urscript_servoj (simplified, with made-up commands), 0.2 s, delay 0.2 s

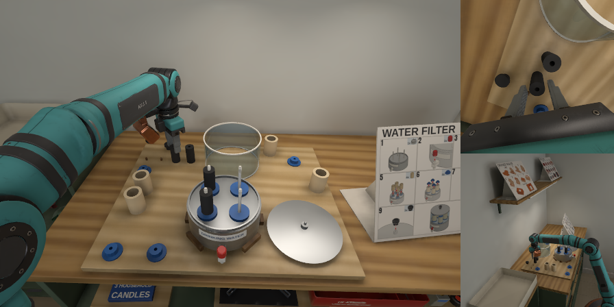R joints 23 17 81 0 81 -138, 770 -295 85, 0 0 -100, -90 -43 0, 41. Camera 65 -326 573, 77 -19 -61, -23 -97 1
servoj([0.3950, 0.2927, 1.4214, 0.0031, 1.4210, -2.4073])
rq_move(160)

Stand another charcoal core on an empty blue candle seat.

servoj([0.3938, 0.2935, 1.4413, 0.0032, 1.3997, -2.4063])
